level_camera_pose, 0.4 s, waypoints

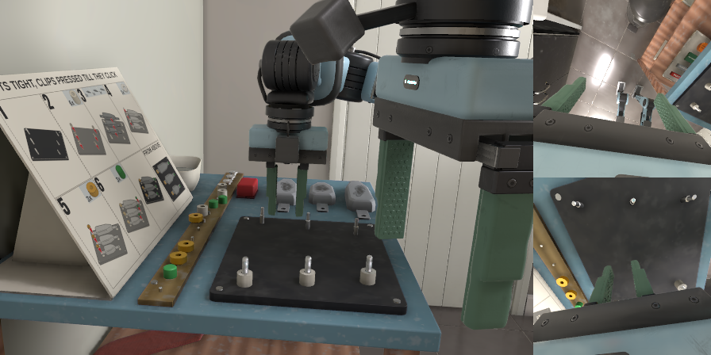R 36 225 685, 0 100 0, 100 0 -9, 30. L 106 120 277, 0 100 0, -16 0 99, 110. Base. Camera 303, 1 25 97, 100 -3 0
R509556421500600500600500491030 L526530319500600500484500599110 B500500500

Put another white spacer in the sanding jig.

R484556447500600500600500491030
